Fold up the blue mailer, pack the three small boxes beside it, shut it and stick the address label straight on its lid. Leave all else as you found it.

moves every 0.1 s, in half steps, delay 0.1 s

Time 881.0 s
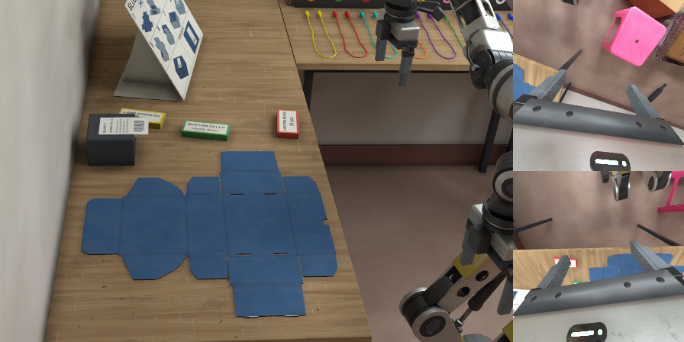C535 R592708657500600500529500404110e632666716 L609721495500600500529500404110e678677475

hold
B501500496
B502500484
B503500468
R501500502 L498500501 B505500454
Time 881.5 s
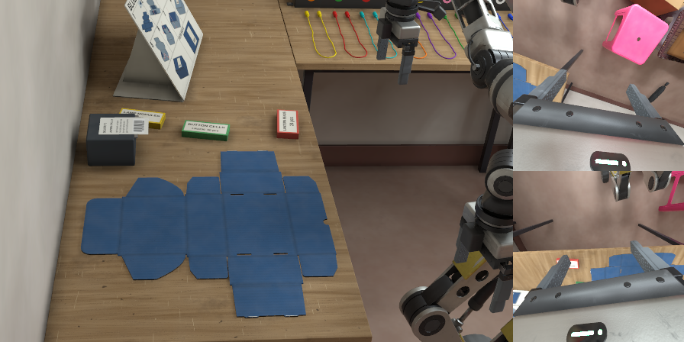C535 R593708660500600500526500403110e634666717 L605721497500600500525500403110e675677475

B507500443
L498500501 B508499435
B508499431
R501500502 L499500503 B507499431
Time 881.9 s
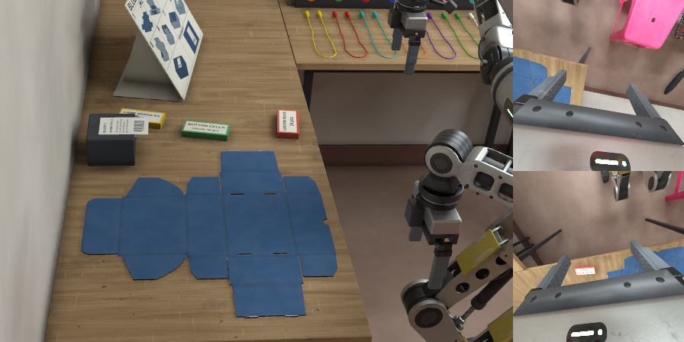C535 R602708674500600500508500400110e651666722 L584721511500600500507500400110e651677477

B507500435
B506500442
B505500453
R500500500 B504500466
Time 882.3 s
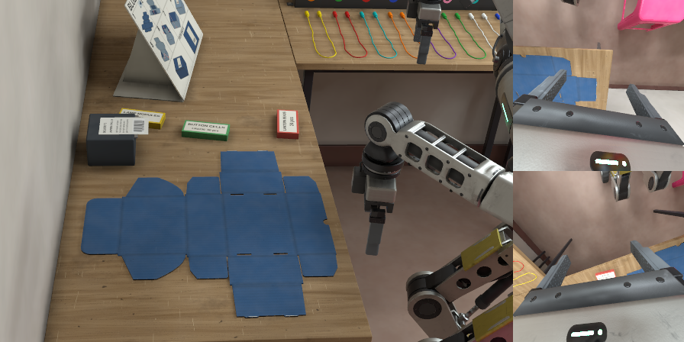C535 R614708686500600500488500401110e672666724 L565721530500600500488500401110e623677484

L501500497 B503500481
R497500499 L501500497 B504500497
B512500511
L499500498 B526500522
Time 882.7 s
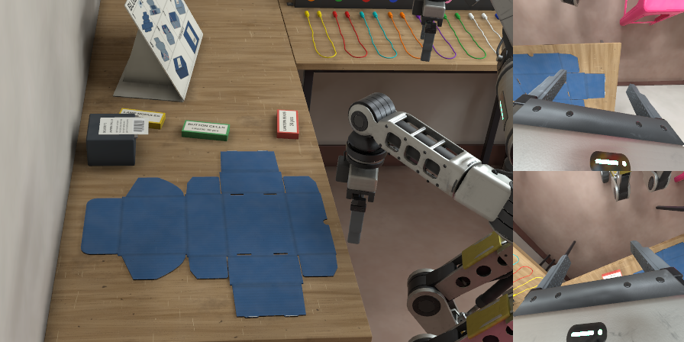C535 R616708689500600500484500401110e679666724 L561720535500600500484500401110e613677488

L497502499 B541501531
R495502499 L497502499 B551502538
L499502498 B556502543
B557502545
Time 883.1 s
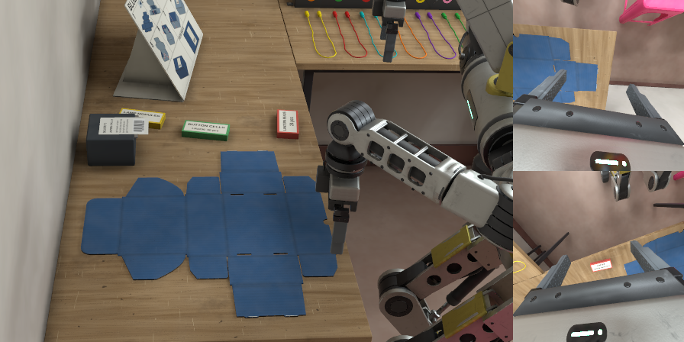C535 R588708685500600500494500400110e652666726 L550721526500600500494500400110e608677485

B554502542
B547502536
B536501528
B522501518
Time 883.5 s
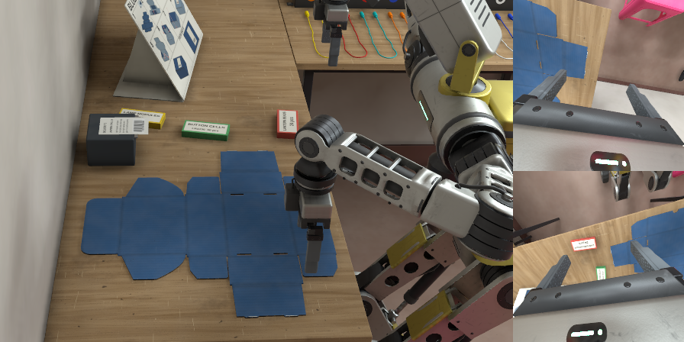C535 R556708677500600500506500400110e612665725 L537721515500600500506500400110e600678480

L501498502 B508500507
R505498501
hold
hold
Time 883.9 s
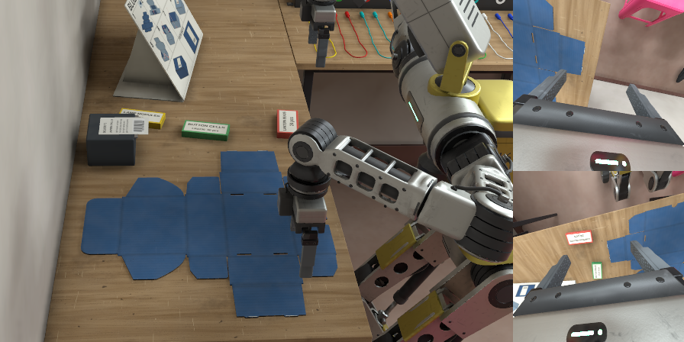C535 R552708675500600500509500400110e602665724 L535721513500600500508500400110e598677479

hold
hold
L499502505
L488518535499500503500
L476536567500500504465
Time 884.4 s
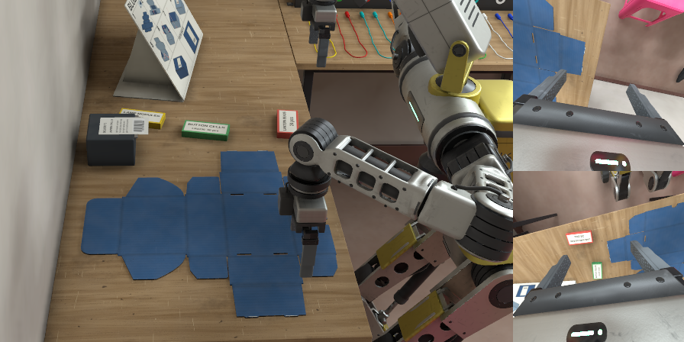C535 R552708675500600500509500400110e603666724 L535721513500600500508500400110e598677479

L471544581500500504500
L470544584500500504500e443474533
L469544582500500504500e441474538
L471544581500500504500
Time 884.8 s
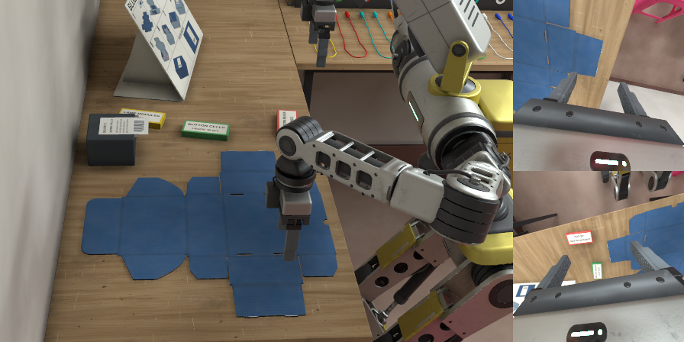C535 R551708675500600500509500400110e603666724 L529730529497600500508500400075e587673485

L471544581500500504500
L472542583501500506500
L470542584501500506500
L469544582500500504500e436496562
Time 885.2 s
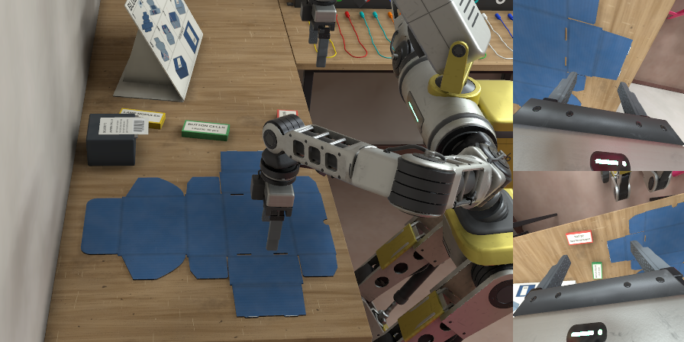C535 R551708675500600500509500400110e603666724 L523739548494600499508500400075e573670495

L471544581500500504500e439498567
L471544581501500506500
L471542581501500506500
L471542581499500505500
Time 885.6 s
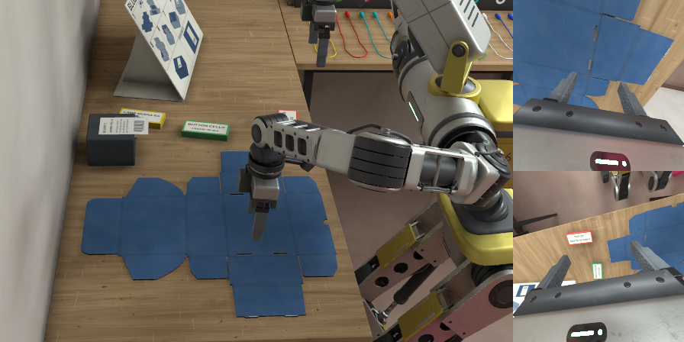C535 R551708675500600500509500400110e603666724 L516749566490600499509500400075e559671510

L471542581499500505500
L472540576500500504500
L483524547502500503500
L495508515
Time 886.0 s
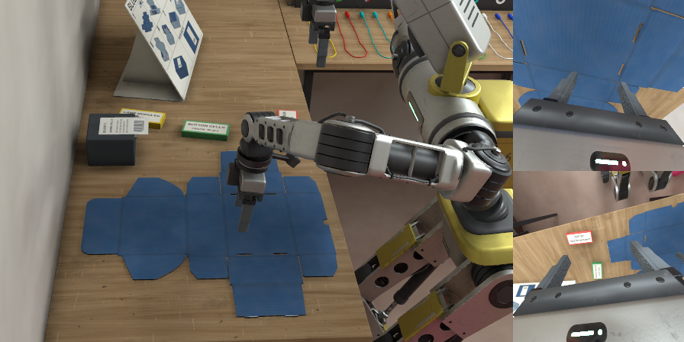C535 R551708675500600500509500400110e603666724 L510759584487599498509499400075e548676526

Le501494502
hold
hold
hold
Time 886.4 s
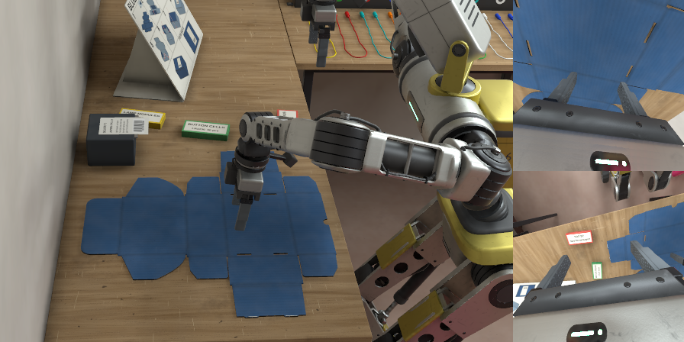C535 R551708675500600500509500400110e603666724 L509760586486599499509500400075e548676528

hold
hold
R494502501499500503500
R485504502498498508500e505502501
R476504502496498514500e510502501
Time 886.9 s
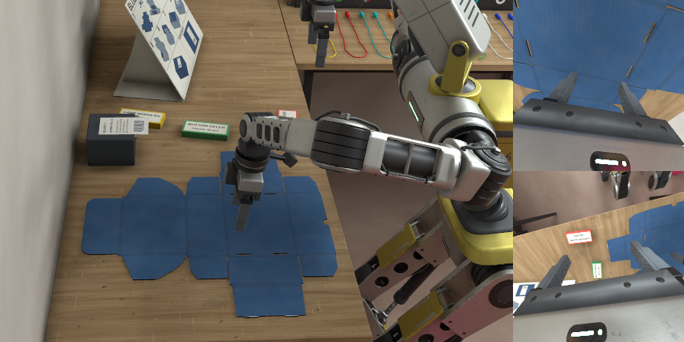C535 R550708675498600500509500400110e603666724 L509760586486599499509500400075e548676528

R465506504497496518500e510502501
R456506507495494524500e513506502
R446506510495494528500e516508504
R438504512497492534500e516510504
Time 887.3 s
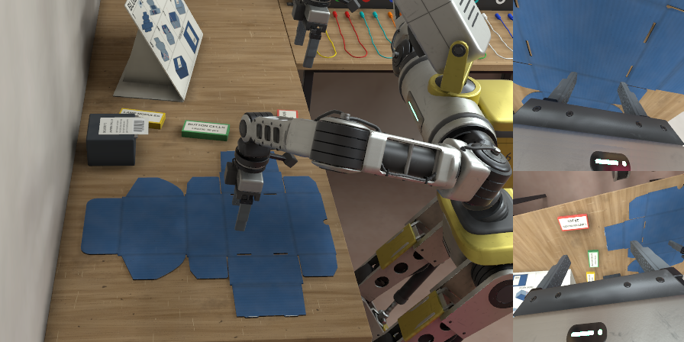C535 R542710676483598496513498401110e605667725 L509760586486599499509500400075e548676528

R431500516498488540500e522512506
R426494519500486544500e525512507
R425486522504482548500e522516506
R423480523506480552500e525518507
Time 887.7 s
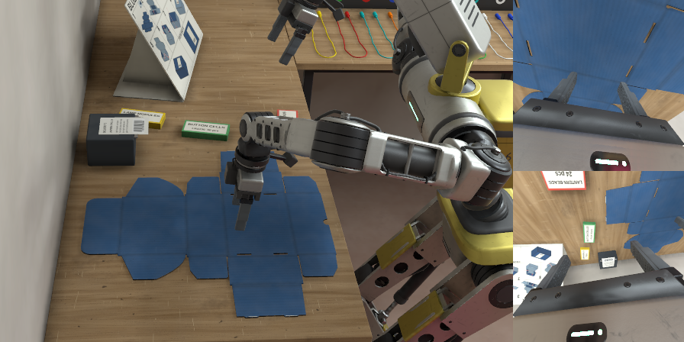C535 R526709680455589492522503402110e609669726 L509760586486599499509500400075e548676528

R428474523510476554500e527520507
R434468522514474557500e527524507
R441462518518472559500e527526507
R451460512522468559500
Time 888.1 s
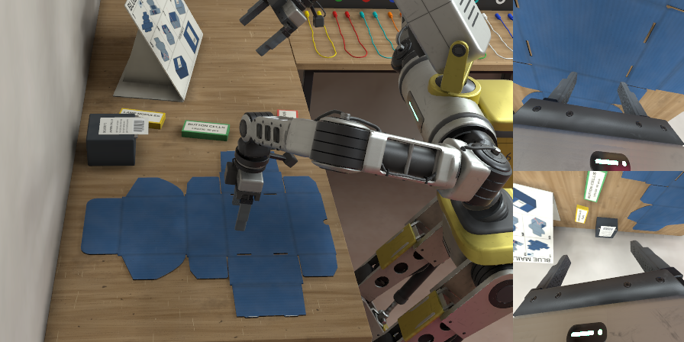C535 R511703685424564487535523409110e614673727 L509760586486599499509500400075e548676528

R463458503528466560500
R474458494532466560500e520530507
R488460486539466561500e518536508
R500464477544464560500e516538507
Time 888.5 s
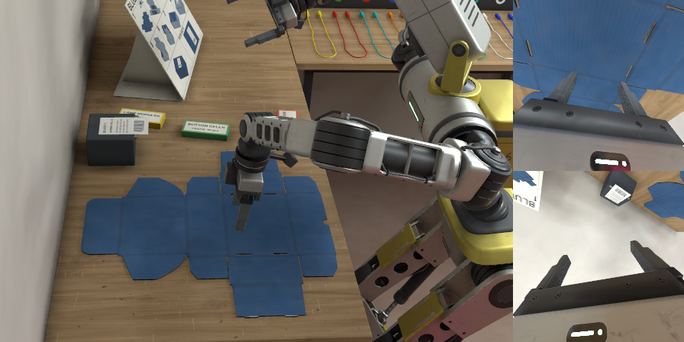C535 R503694685408529475538559429110e619680729 L509760586486599499509500400075e548676528

R512474465550464559500
R522484458554464559500
R528494452557466555500
R532504447556468553500
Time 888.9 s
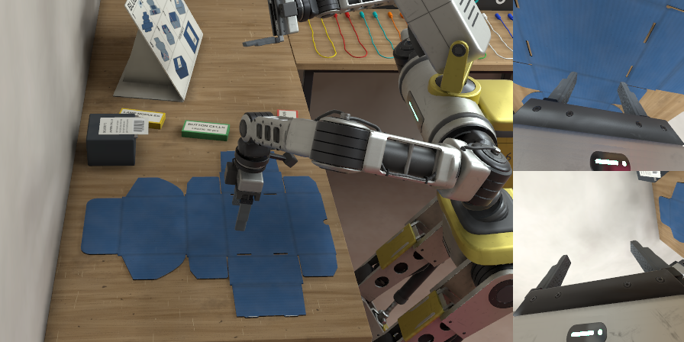C535 R507689677411501455517593469110e622688730 L509760586486599499509500400075e548676528

R535512445552468551500
R539518448549470546500
R540522449544472541500e498524504
R538526453540474537500e496528505
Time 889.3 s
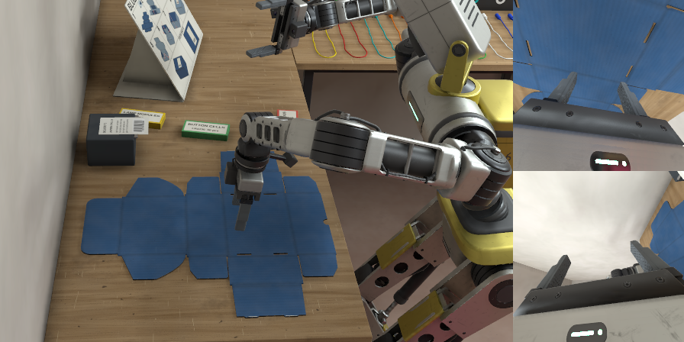C535 R515692665426492434483598508110e622693731 L509760586486599499509500400075e548676528

R536528459533476534500e495518503
R533528465529480530500e497512502
R530524471526482525500e497514502
R524520477520484519500
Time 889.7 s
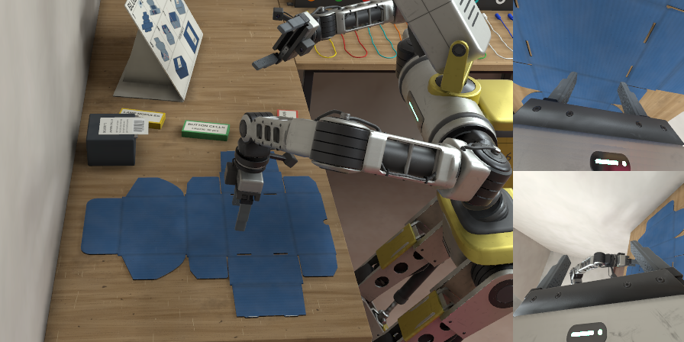C535 R523698657440494420456586526110e621698732 L509760586486599499509500400075e548676528

R518516483514488513500
R510510490509494508500
R506504494
R502502499501498502500
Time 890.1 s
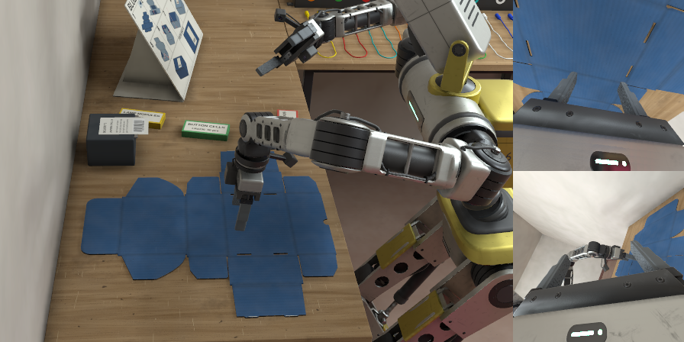C535 R526701653447497416446579531110e620700732 L509760586486599499509500400075e548676528

hold
hold
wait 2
R503502494503498501500
R507504480507492508500
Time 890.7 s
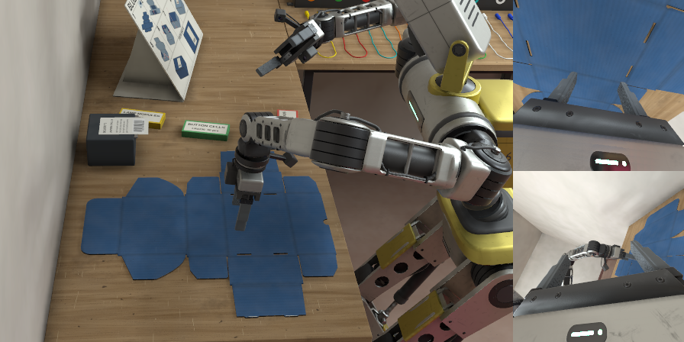C535 R526701653447496415446578530110e620700732 L509760586486599499509500400075e548676528

R512506468511486515500
R516510459515480519500
R523516448520474523500
R530520436521468529500
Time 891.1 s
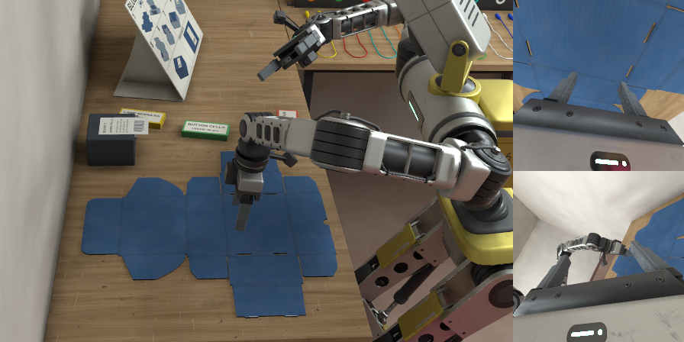C535 R529702647456499410436570531110e615700733 L509760586486599499509500400075e548676528

R539524432525462536500
R547530429527456542500
R555538427527452547500
R561544430527446551500
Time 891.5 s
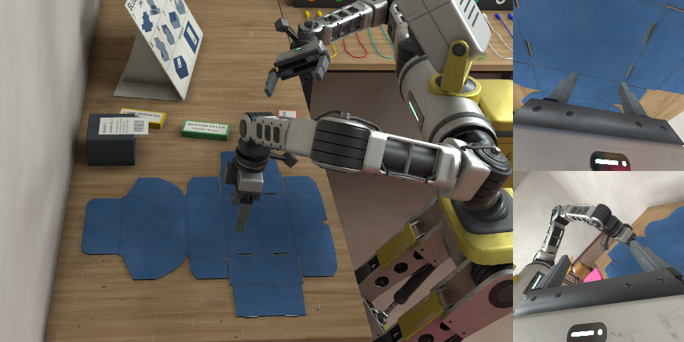C535 R537708632483508402412544519110e601700733 L509760586486599499509500400075e548676528

R567550436527442556500e411500482 Le500502500
R568556442526438561500e407492475
R570560453522432563500e403492463
R569566463521428564500e407488459
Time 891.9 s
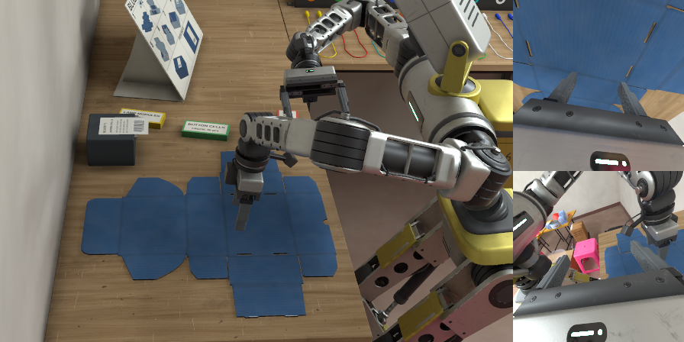C535 R552719617518529406402502482110e582701729 L509760586486599499509500400075e548676528

R561570474519426565500e408482449
R553570484516424564500
R543570491513422564500
R533568497512420562500
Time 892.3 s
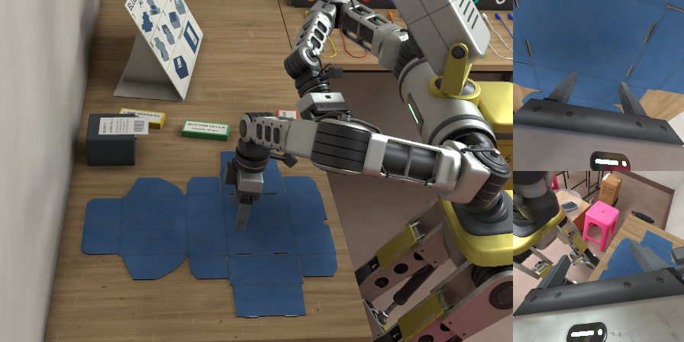C535 R566734611544558431437465431110e561698718 L509760586486599499509500400075e548677528

R520564502511422560500e431476424
R507558505509424557500e442470427
R500552504509426552500
R492544502509428548500
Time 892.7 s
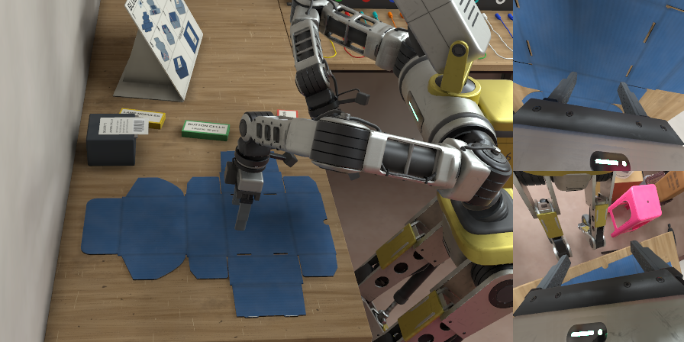C535 R570748611543583465507458409110e546693702 L509760586486599499509500400075e548676528

R487536501509432543500
R485530497508440539500
R483522494506446535500
R483518494506452531500
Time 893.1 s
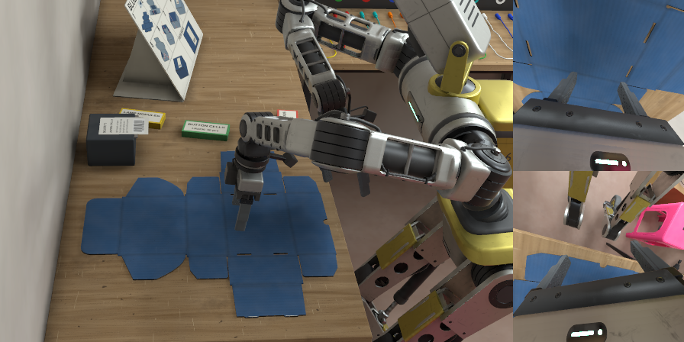C535 R568757611523597489563476426110e538689686 L509760586486599499509500400075e548676528

R484514493506458527500
R486508492505466520500
R489506493504476516500
R493504495503484510500
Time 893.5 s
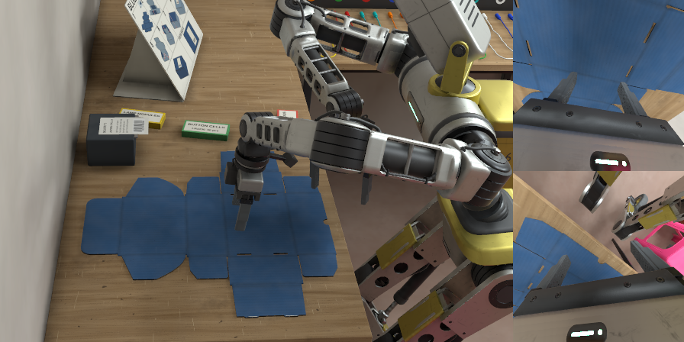C535 R564760610505600498587495451110e535687675 L509760586486599499509500400075e548676528

R496502498500492504500
R500500500499498503500
hold
hold
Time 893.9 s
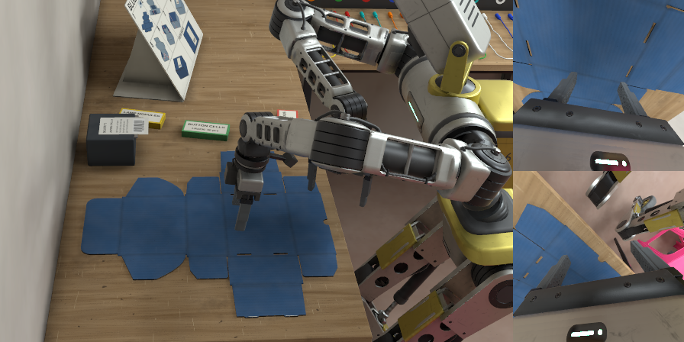C535 R563761609500600500591500458110e534686672 L509760586486599499509500400075e548676528

R500500500
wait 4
R500502500500500500460 L500504500
R500510500500500500460 L499528498
R500520500502500499460 L501552497
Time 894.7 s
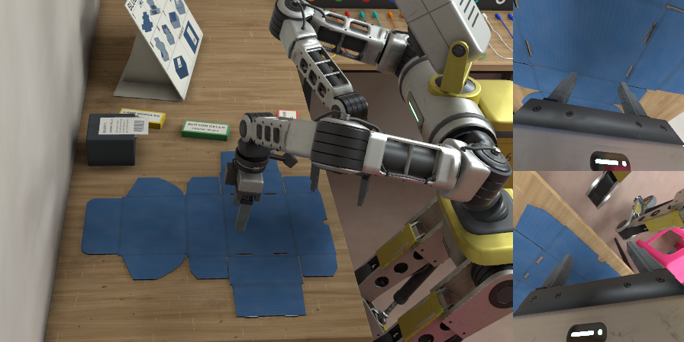C535 R564761609500600500590500457083e534686672 L509761586486599499509500400075e548676528

R499524498500500500460 L501554497
R499522498500500500460 L499542498
R500522500500498500469 L500534500
R502524499 L500526500
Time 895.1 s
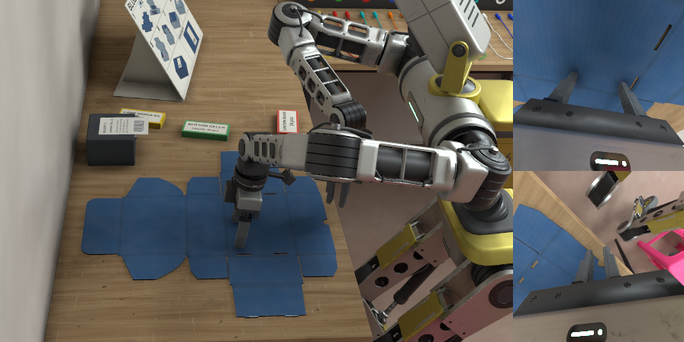C535 R563766609500600500591500458004e534689671 L509771585486599499509500400075e546682529

R499524498 L500524500
R497522499
R497514499
hold
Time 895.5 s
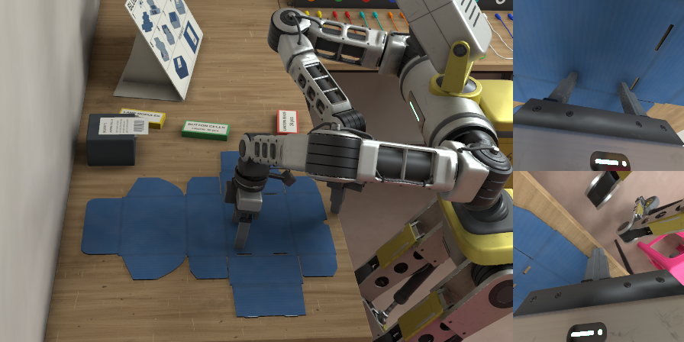C535 R564771609500600500591500458000e533692669 L509771585486599499509500400075e546683529

hold
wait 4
R496500500
hold
hold
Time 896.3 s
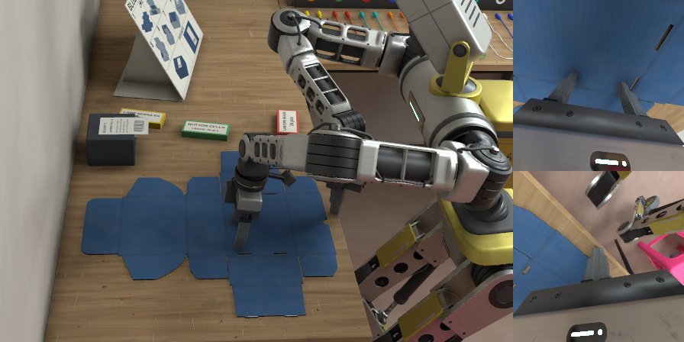C535 R563771608500600500591500458000e533692669 L509771585486599499509500400075e546683529

hold
R497506499
R495510499
R487508498
R480502498
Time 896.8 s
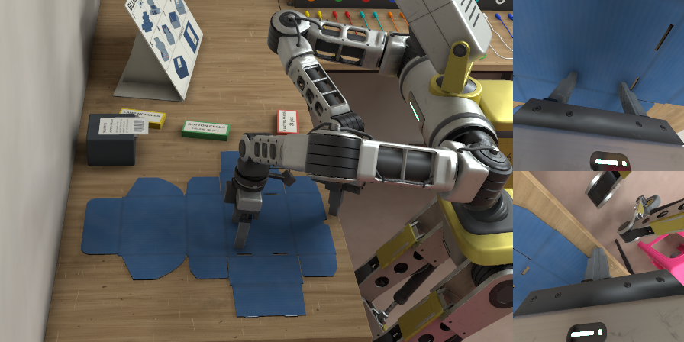C535 R563772608500600500591500458000e533693669 L509771585486599499509500400075e546683529

R483492498500502500500
R490480499e503480505
R487470498500500500500e505472504
R485464497
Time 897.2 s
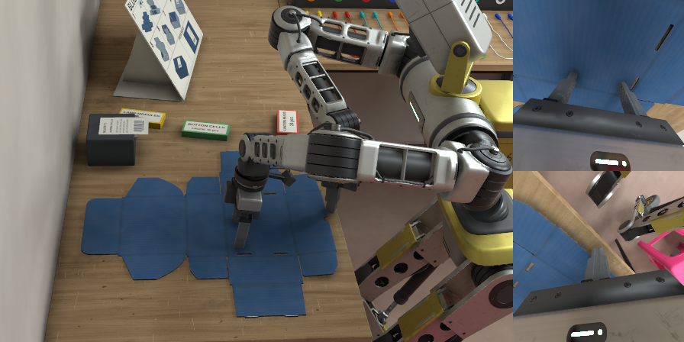C535 R561769608501600500591500458000e533691670 L509771585486599499509500400075e546683529

R482462497
R482468497
R503492498
R526518501
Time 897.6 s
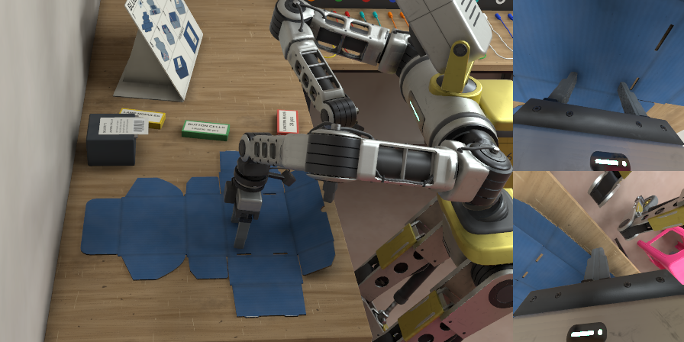C535 R559763608501600501591499458000e534687672 L509771585486599499509500400075e545683529

R527542503
R510550501
R490536499
R478512499
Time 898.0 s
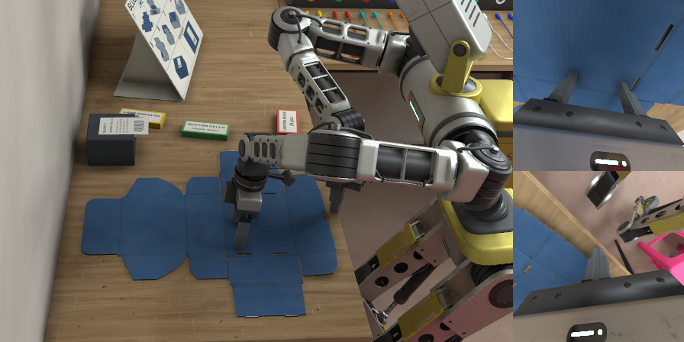C535 R563771608500600500591500458000e533691669 L509771585486599499509500400075e545683529

R481488499
R486468499
R480456498
R471452498500502500500
